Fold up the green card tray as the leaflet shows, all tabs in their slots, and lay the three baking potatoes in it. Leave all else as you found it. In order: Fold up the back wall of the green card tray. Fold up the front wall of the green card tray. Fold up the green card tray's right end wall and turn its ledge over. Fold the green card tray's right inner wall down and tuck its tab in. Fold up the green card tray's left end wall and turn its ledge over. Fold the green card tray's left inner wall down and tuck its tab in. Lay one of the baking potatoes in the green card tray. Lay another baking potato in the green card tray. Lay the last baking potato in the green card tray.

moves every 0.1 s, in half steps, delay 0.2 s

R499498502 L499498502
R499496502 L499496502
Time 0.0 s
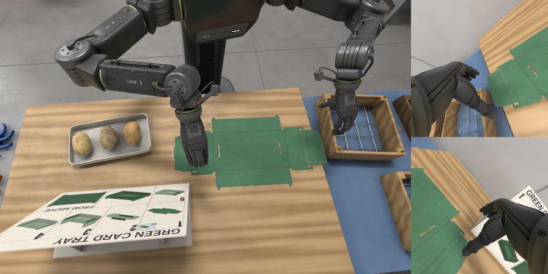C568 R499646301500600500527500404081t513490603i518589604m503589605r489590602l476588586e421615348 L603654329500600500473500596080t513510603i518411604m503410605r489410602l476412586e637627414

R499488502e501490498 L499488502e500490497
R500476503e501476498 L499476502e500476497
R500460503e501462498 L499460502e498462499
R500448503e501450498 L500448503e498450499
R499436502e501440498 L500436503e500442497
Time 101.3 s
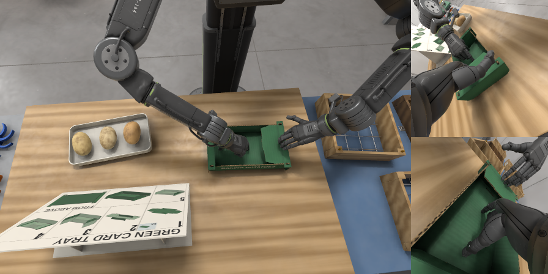C568 R530684313496600494600504501060t513489603i513589603m505537563r492534556l482532550e450605340 L580668317513599500599487508017t575439562i518410604m503409604r490410602l475412585e643597369

Lt500500501m500510504
Lt500499499m500512503
Lt500499498m500513501
Lt500498497m499511500
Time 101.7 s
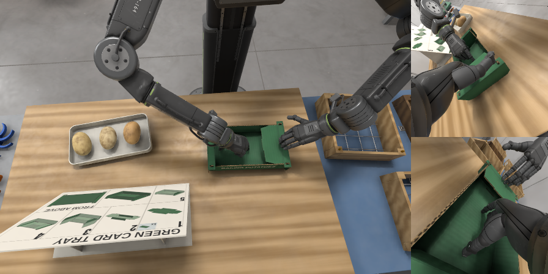C568 R530684313496600494600504501060t513489603i513589603m505537563r492534556l482532550e450605340 L580667317512599500599488508017t575440563i518410604m504409607r490410602l475412585e643597369

Ri503487504 L509518502t500498497m499509500
L510506500t500498497m499510500
L511492498502500497500m500511501
L499486492504498495500t500499498m500513502
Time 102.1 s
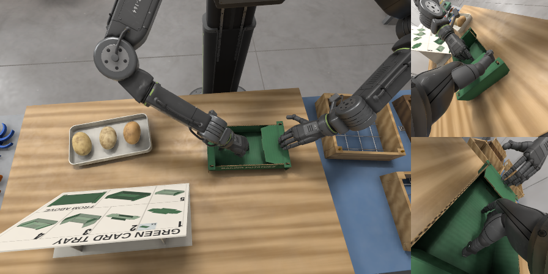C568 R530684313496600494600504501060t513489603i513589604m505537563r492534556l482532550e450605340 L580668317513599500599487508015t575437560i518410604m503409604r490410602l475412585e643597369

L480486487506498495500m501508502
L463496483507498488500t501501500m501496501
L457510478507500480500t501501501m500491500
L461528476508500476500m500491499
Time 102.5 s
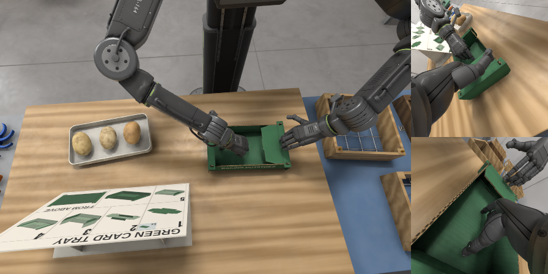C568 R531684313496600494600504501060t513489603i513587604m505537563r492534556l482532550e450605340 L579666316516599503598484508009t575437558i518410604m503419606r490410602l475412585e641596366

R493522502i502488503 L468540479508498473500t501501501
R490522503 L482554481508498476500t501502501m499489498
R489522502 L494558485508498476500t501502501m498488498e445512464
R486522502 L506550489506498482500t501501502
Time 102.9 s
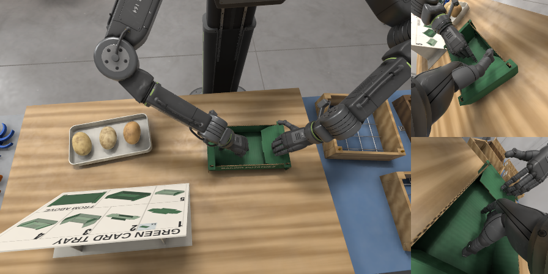C568 R530684313496600494600504501060t513489603i513588604m505537563r492534556l482532550e450605340 L573671312528596507595471508016t576438559i518410604m504409605r490410602l475412585e631598358

R483520502 L515536496502500487500t500500502i500502501m499500500r500501501
R482520501 L520524500502500491500i499504501m501506501
R483518502 L519512502t499501501i499506502m501508502r500503502
Ri502482505 L519504502498500496500t499501501i499508502r499505502
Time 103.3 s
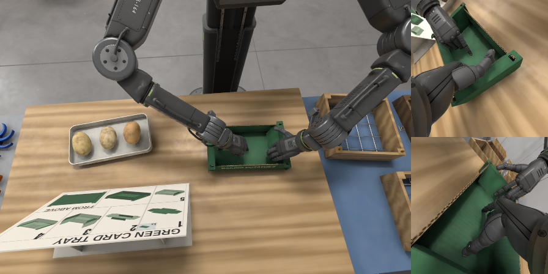C568 R529685313496600494600505501063t513489603i513594602m505537563r492534556l482532550e449605341 L575677311536593510593464507019t577439562i518409603m503405604r490408602l475412585e627599356

R487516500 L519500502497500498500t498500502i499508503m501509502r499508503
L520498500492502497500m501513502r499510503
L517496498490504497500i499508502m502515501r500511502
R492514501 L515498496490504497500t499501501i499511503m501516501r500509501
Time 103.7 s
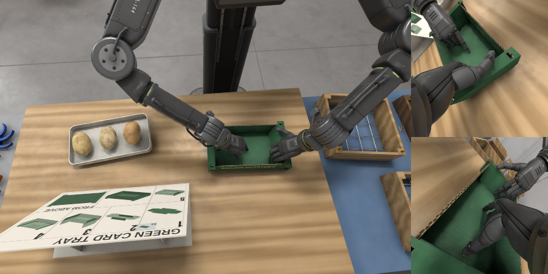C568 R528685313495600494600505501064t513489603i513597600m505537563r492534556l482532550e449605341 L576677311536593508593464507018t575440563i518410604m503408605r489409602l475412585e628598357

Lt499501501m501514501r500506500
L506498499i500508502m499507501r500499499
Lt504506500i500507502m498503501r500495498
Lt508512498i500505501m496499501r501490497
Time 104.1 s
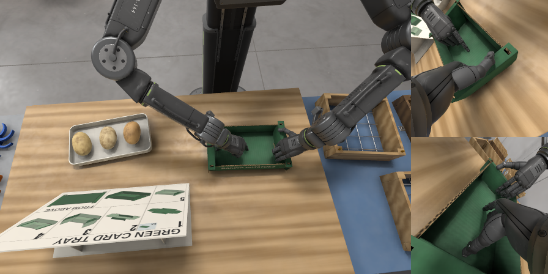C568 R528685313495600494600505501065t513489603i513597600m505537563r492534556l482532550e449605341 L577677311537593504593463507012t574440564i517415606m505415606r489415603l475412585e630598357

Lt508512497i500503501m496495500r500494499
Lt504506498i501500500m496493499r500499500
L507502498494500498500t496492497i501495498m498491497r500503501
L507502498490504497500t492486496i500493497m502498499
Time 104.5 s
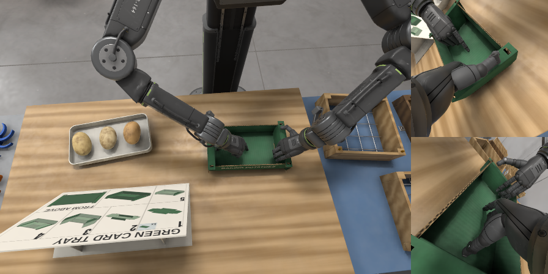C568 R528685313495600494600505501064t513489603i513597601m505537563r492534556l482532550e449604341 L578677311537593503593463507027t581451561i518413605m500409606r489408601l475412585e630598357

Ri501479506 L508506496484506498500t493487496i499492497m503502500
L508508499484506498500t495491496i497494497m503504501
L508512499484506498500i497498499r500501501
L509514502486506499500t503503500i498503501m501505501
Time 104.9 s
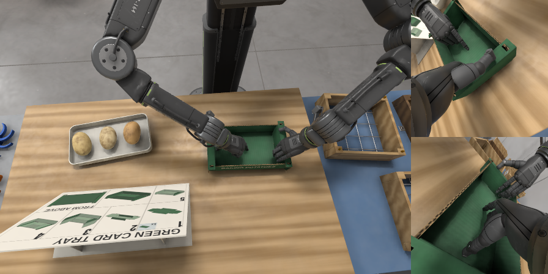C568 R528685313495600494600505501064t513489603i513596601m505537563r492534556l482532550e449605341 L579677310538593496592463507017t575437556i518407602m503408605r490409601l475412585e631598359

L509516502488504499500t509510497i499506502m501507501r499502502
L508518503491504498500t510511498m500510501r499503502
L509518504t510510498m499511501r499504502
Lt510511497i500503501r499503500
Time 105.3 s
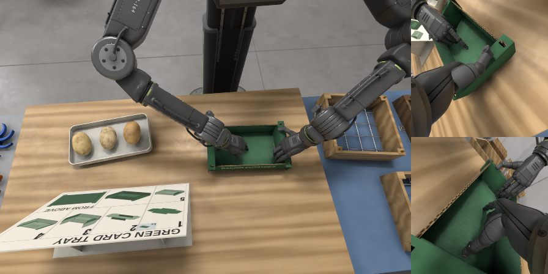C568 R528685313495600494600505501065t513489603i513597600m505537563r492534556l482532550e449605341 L579678310537592490593464507014t577437550i516410603m504410605r489410603l475412585e633598360

L512514504495502496500t509511496m498509502r500501499
hold
L512510501t492491507m501499501r501498499l498501501
Lt486483507m502499501r502498499
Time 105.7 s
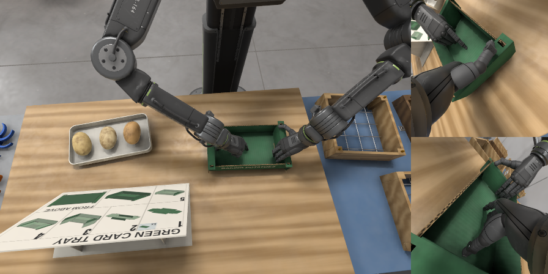C568 R528685313495600494600505501065t513489603i513597600m505537563r492534556l482532550e449605341 L579679310537592488593464507025t587448545i515410603m502410605r488410602l475412585e633599360

Lt487484506m503500501r503498500
Lt488488506i500507503m503504502r503500500l498501501
Li501508503m503508502r502502501l498502501
Lm502511501r499502501l498503502
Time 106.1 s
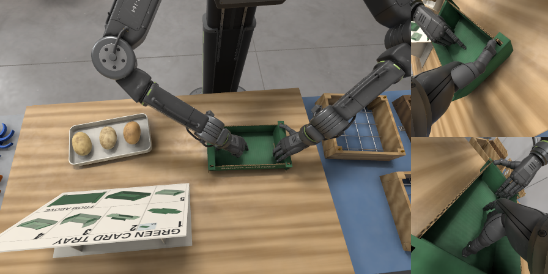C568 R528685313495600494600505501065t513489603i512597600m505537563r492534556l482532550e449605341 L579679310537592489593464506022t586442546i515408603m504407605r491408602l473412586e633598360

hold
Lt487483495m498503499r497501500l501499499
Lt487483494m497504499l503498499
Lt488485494m496506500l504498498
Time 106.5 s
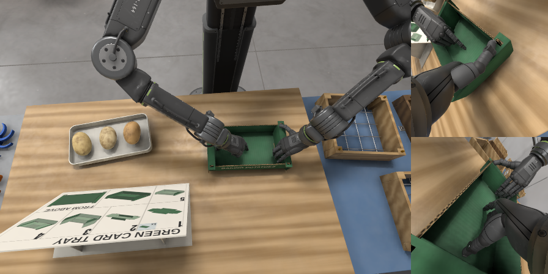C568 R528685313495600494600505501065t513489603i513597600m505537563r492534556l482532550e449605341 L579679310537592489593464505019t586441545i515409603m504409605r490409602l472414587e633599360

Ri502478507 Lt494491494m497508501
L506504499497498498500t497497499m498508502l501498499
L502504501495500496500t498500503m500509503r501500500
L497504500t498501505m502509504l498498499
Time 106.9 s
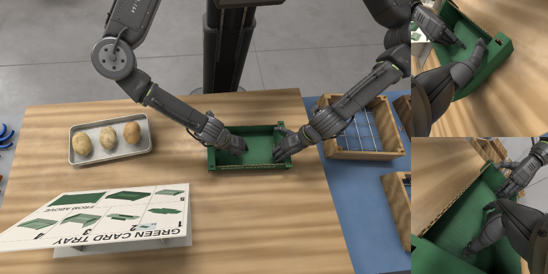C568 R528685313495600494600505501065t513489603i513597600m505537563r492534556l482532550e449605341 L579679310537592488593463506003t575426537i516410603m501410604r489410602l475413586e633599360

L496502499497500498500m503509504l497500500
L496502499m504508503l498501501
L496502499t500500501m504506501
L494500501501498498500m503502498l500501501
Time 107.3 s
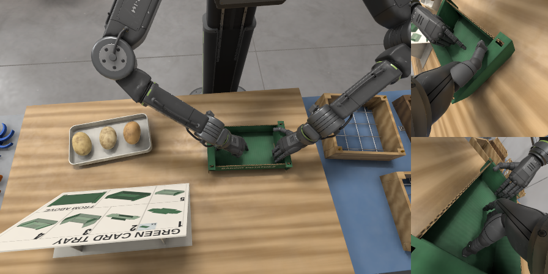C568 R528685313495600494600505501065t513489603i513597600m505537563r492534556l482532550e449605341 L578679310538591486593463507001t574427542i516413605m504413608r490410602l473412586e633599360

L493500500503498500500m502497496
L494498501503498500500m500493495
Lm498494497
Lm498498500
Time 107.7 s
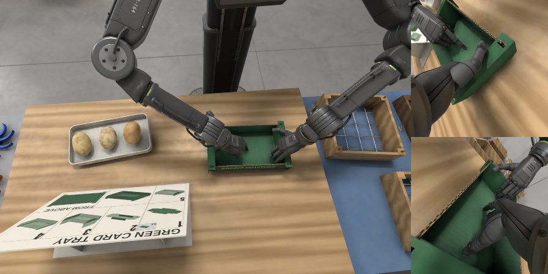C568 R528685313495600494600505501064t513489603i513596601m505537563r492534556l482532550e449605341 L577679310538592487592463507001t574427543i516415605m506411604r490410602l473413586e632599359

Lm498501502
Lm499502502
hold
hold
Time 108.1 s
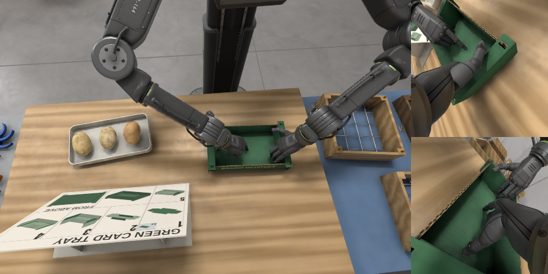C568 R528685313495600494600505501064t513489603i513596601m505537563r492534556l482532550e449605341 L577679310538592487592463507001t574427543i516415605m503410605r490410602l473413586e632599359

hold
L497500500
hold
hold
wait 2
